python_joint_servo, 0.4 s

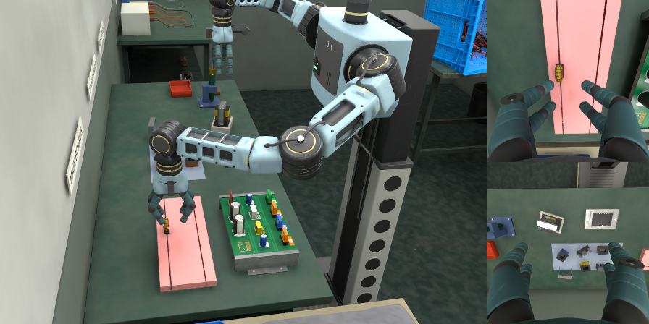R joints 116 85 -104 128 -81 98 133, 361 -323 277, 0 0 -100, 0 100 0, 112, tips 19 -66 131, 19 66 131, -19 66 131, -19 -66 131. L joints 61 32 -63 68 -116 90 -151, 566 229 87, -1 0 -100, -100 2 1, 38, tips 18 27 131, 19 -27 131, -19 -27 131, -19 27 131. Torso joints 745. Base. Camera 596 1181 826, -18 -83 -52, -98 19 4
right.servo_j([2.031, 1.482, -1.813, 2.228, -1.407, 1.716, 2.324])
right.gripper.move(0.112)
right.move_thumb(0.019, -0.066, 0.131)
right.move_index(0.019, 0.066, 0.131)
right.move_middle(-0.019, 0.066, 0.131)
right.move_ring(-0.019, -0.066, 0.131)
left.servo_j([1.058, 0.566, -1.107, 1.192, -2.023, 1.565, -2.635])
left.gripper.move(0.038)
left.move_thumb(0.018, 0.027, 0.131)
left.move_index(0.019, -0.027, 0.131)
left.move_middle(-0.019, -0.027, 0.131)
left.move_ring(-0.019, 0.027, 0.131)
torso.move(0.745)
base.move(0.000, 0.000, 0.000)

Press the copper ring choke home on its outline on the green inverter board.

right.servo_j([2.031, 1.483, -1.814, 2.228, -1.406, 1.716, 2.323])
left.servo_j([1.078, 0.489, -1.124, 1.058, -2.045, 1.521, -2.663])
left.gripper.move(0.037)
left.move_middle(-0.019, -0.026, 0.131)
